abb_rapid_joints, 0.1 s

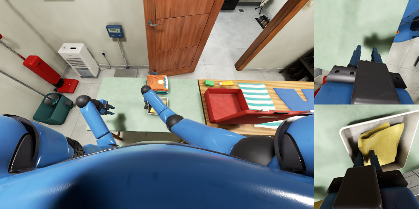R joints -34 29 54 -8 -90 39, 510 35 861, -1 -18 -98, -7 -98 18, 23. L joints 33 0 113 22 -113 -114, 408 334 971, 17 -31 -94, -99 -3 -17, 34. Torso joints 787. Base. Head 0 63. Camera 93 0 1692, 45 0 -89, 0 -100 0
T_ROB_R: MoveAbsJ [-34.0,29.4,54.2,-8.3,-90.2,38.6], vmax, fine, tool0;
T_ROB_R: g_MoveTo 23.3;
T_ROB_L: MoveAbsJ [32.7,0.4,112.9,22.5,-113.2,-113.7], vmax, fine, tool0;
T_ROB_L: g_MoveTo 34.3;
Set_torso [786.5];
Set_base [0.0,0.0,0.0];
Set_head [-0.1,63.1];

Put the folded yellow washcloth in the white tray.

T_ROB_R: MoveAbsJ [-33.7,28.6,57.0,-7.5,-91.6,38.0], vmax, fine, tool0;
Set_base [0.0,-0.1,0.0];
Set_head [0.0,63.1];
